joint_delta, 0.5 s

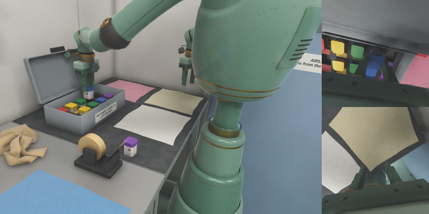R joints 1 4 -39 114 62 -146 99, 263 -68 130, 0 0 -100, 0 -100 0, 49. L joints 41 25 -37 55 71 -99 67, 512 315 96, 0 0 -100, 41 -91 0, 35. Torso joints 540. Base. Camera -351 743 455, 63 -66 -42, -69 -72 9

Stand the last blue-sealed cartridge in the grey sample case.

L497498499495492512494494
